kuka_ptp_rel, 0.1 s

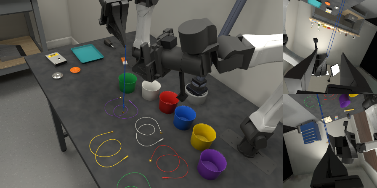R joints 19 1 72 67 38 -38, 345 -76 326, 12 88 -47, -98 18 7, 0. L joints 31 -11 107 15 43 -10, 332 0 290, 17 -96 -24, 98 20 -9, 63. Camera 691 388 633, -52 -55 -65, -77 63 8

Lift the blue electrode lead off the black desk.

; hold
